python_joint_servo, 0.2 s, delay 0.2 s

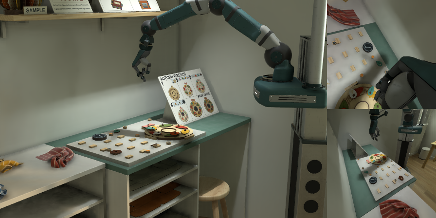R joints 16 45 70 55 -1, 656 -153 314, -43 11 -90, 87 -23 -44, 0, tips 20 44 92, 16 58 127, 6 44 74. Torso joints 767. Base. Camera 355 1946 676, 10 -97 -24, -99 -10 0
arm.servo_j([0.275, 0.785, 1.214, 0.954, -0.023])
arm.gripper.move(0.000)
arm.move_thumb(0.020, 0.044, 0.092)
arm.move_index(0.016, 0.058, 0.127)
arm.move_middle(0.006, 0.044, 0.074)
torso.move(0.767)
base.move(0.000, 0.000, 0.000)

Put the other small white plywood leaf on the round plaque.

arm.gripper.move(0.068)
arm.move_thumb(0.016, -0.010, 0.124)
arm.move_index(0.015, 0.106, 0.123)
